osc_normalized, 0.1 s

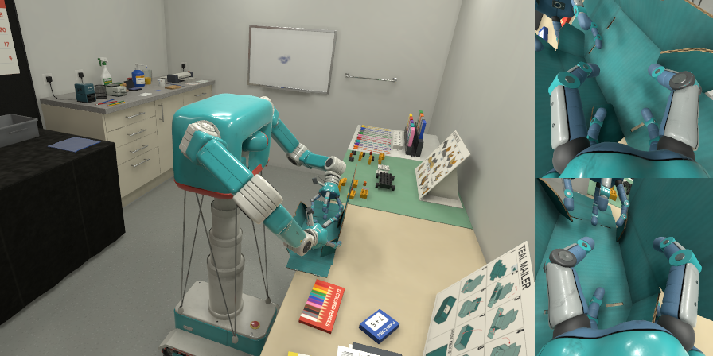R 439 -80 840, 30 90 -31, 87 -39 -30, 100, tips 0 -57 123, 56 0 123, 0 57 123, -54 0 123. L 405 67 834, 1 -72 -69, -100 -2 0, 85, tips 0 50 123, 49 0 123, 0 -49 123, -50 0 123. Base. Camera 544 -1134 1511, -28 87 -41, 94 33 5

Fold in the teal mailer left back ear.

[0.000, 0.000, 0.000, 0.000, 0.000, 0.000, -0.35, 0.000, 0.000, 0.000, 0.000, 0.000, 0.000, 0.000, 0.000, 0.000, 0.000, 0.000, 0.000, 0.000, 0.000, 0.000, 0.000, 0.000, 0.000, -0.40, 0.000, 0.000, 0.000, 0.000, 0.000, 0.000, 0.000, 0.000, 0.000, 0.000, 0.000, 0.000, 0.000, 0.000, 0.000]
